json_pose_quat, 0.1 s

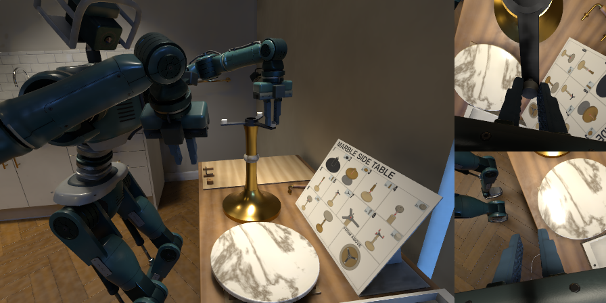R 368 -317 372, 0 41 -91, 100 2 1, 21. L 571 -2 367, 1 -1 -100, 91 42 1, 19. Base. Camera 496 -784 559, -8 93 -35, 100 8 -4
{"right": {"position": [0.368, -0.317, 0.372], "rotation": [0.149, -0.684, -0.698, -0.151], "gripper": 0.021}, "left": {"position": [0.571, -0.002, 0.367], "rotation": [0.006, 0.540, 0.842, 0.000], "gripper": 0.019}, "base": [0.000, 0.000, 0.000]}

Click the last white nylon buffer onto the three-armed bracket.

{"right": {"position": [0.368, -0.316, 0.372]}, "left": {"position": [0.571, -0.001, 0.371], "rotation": [0.003, 0.539, 0.842, 0.001], "gripper": 0.000}}
